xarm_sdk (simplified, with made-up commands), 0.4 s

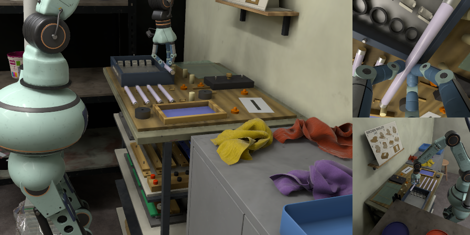R 449 161 102, 12 -1 -99, 99 -1 12, 6, tips 0 -19 146, 5 5 146, -5 5 146. Base. Camera -3 -1356 495, 29 88 -37, 95 -30 3
arm.set_servo_cartesian([449.2, 160.6, 101.9, 173.0, 0.3, 89.2])
arm.set_gripper_position(36)
arm.move_thumb(0.0, -18.6, 145.9)
arm.move_index(5.2, 5.1, 145.7)
arm.move_middle(-4.9, 5.1, 145.9)
base.move(0.0, 0.0, 0.0)

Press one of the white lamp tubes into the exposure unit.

arm.set_servo_cartesian([445.4, 255.7, 102.6, 168.3, -0.1, 89.1])
arm.set_gripper_position(150)
arm.move_thumb(0.0, 7.0, 130.9)
arm.move_index(-23.7, -13.5, 118.9)
arm.move_middle(23.8, -13.4, 118.6)
